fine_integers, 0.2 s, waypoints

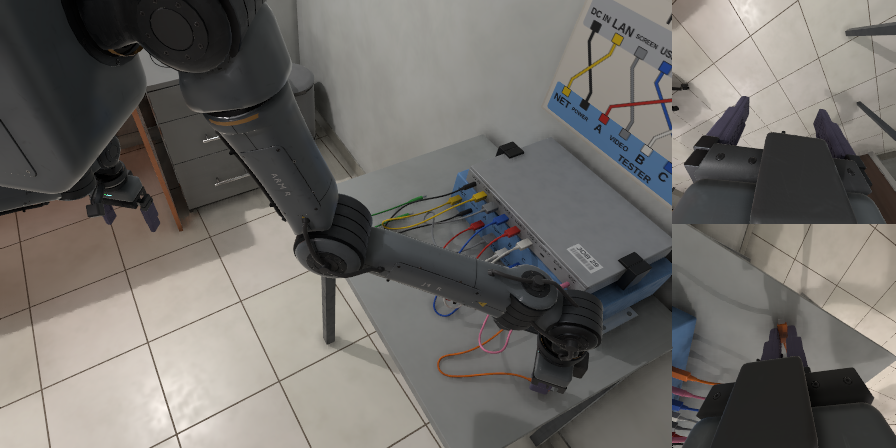R 29 -742 808, -2 -11 -99, -98 22 -1, 12. L 220 120 820, 0 0 -100, 0 -100 0, 94. Base. Camera -342 -443 1604, 63 12 -77, 19 -98 1
2927,-74155,80815,19106,-23837,1138,1199,22048,11952,82035,-31415,-1,-6,9400,0,0,0

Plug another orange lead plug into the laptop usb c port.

1814,-73303,81915,19942,-23175,1183,0,22023,11959,82035,-31418,8,-9,9400,3,-3,2
